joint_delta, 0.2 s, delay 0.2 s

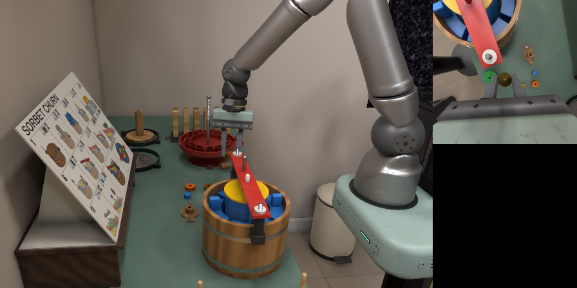R joints 14 20 -21 121 25 47 53, 408 -178 185, 6 20 -98, 97 -26 0, 29. Torso joints 534. Base. Camera 595 734 632, -14 -90 -41, -99 14 3

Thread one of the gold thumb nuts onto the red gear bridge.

R505468534453406602318471 B500500500
